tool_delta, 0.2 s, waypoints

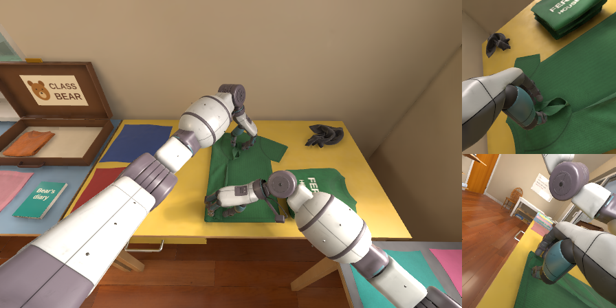R -42 648 307, -42 91 0, -91 -42 0, 32, tips 22 32 153, 29 84 155, 6 85 154. L 39 643 639, -33 94 0, -94 -33 0, 31, tips 22 -32 153, 30 -83 155, 6 -84 155. Base. Head 0 48. Camera 1423, 0 74 67, 100 0 0

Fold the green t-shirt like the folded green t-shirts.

R500498497500500500502t500499500i500502500m500500500 L500498497500500500502t500501499i500499500m500499500 B500500500 E501500
